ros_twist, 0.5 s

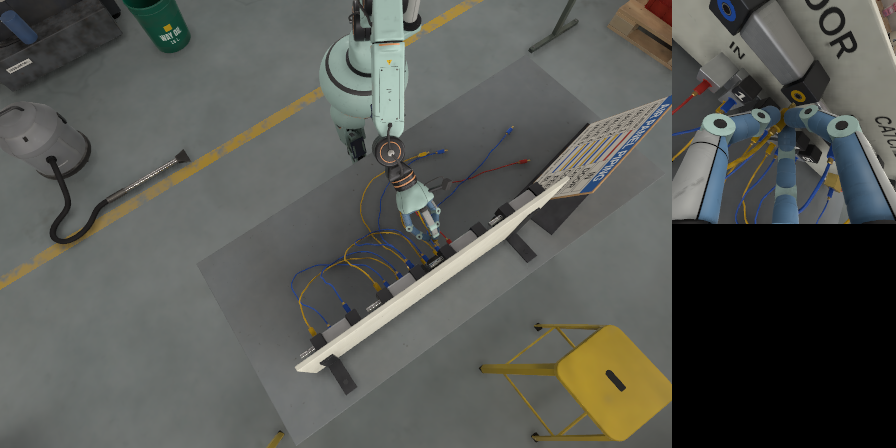R 637 -269 1099, 79 1 -61, 23 -93 28, 8, tips 0 -13 146, 8 4 144, -11 10 146. Base. Camera 835 -601 2083, -35 14 -93, 55 83 -8

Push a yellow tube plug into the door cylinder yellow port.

twist: {linear: {x: 0.014, y: 0.001, z: 0.008}, angular: {x: 0.00, y: 0.04, z: 0.20}}
gripper: {position: 0.000}
thumb: {thumb_x: 0.000, thumb_y: 0.003, thumb_z: -0.002}
index: {index_x: -0.003, index_y: -0.002, index_z: -0.003}
middle: {middle_x: 0.003, middle_y: 0.000, middle_z: -0.002}
cmd_vel: {linear: {x: 0.000, y: 0.000}, angular: {z: 0.000}}
